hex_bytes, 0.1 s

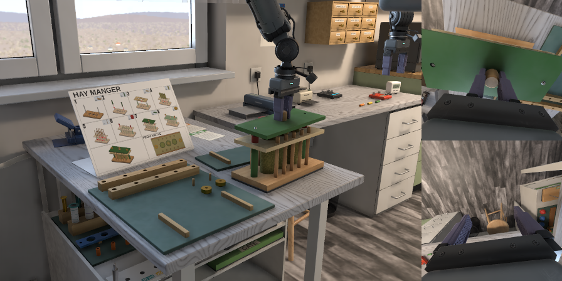R 728 211 1574, 0 100 0, -81 0 -58, 94. L 227 303 1215, -1 100 4, -74 2 -67, 29. Base. Camera 1253, 0 30 95, 100 0 0

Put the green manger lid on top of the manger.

8008008008008008000007FD7FF82D7EB811805D02800800800
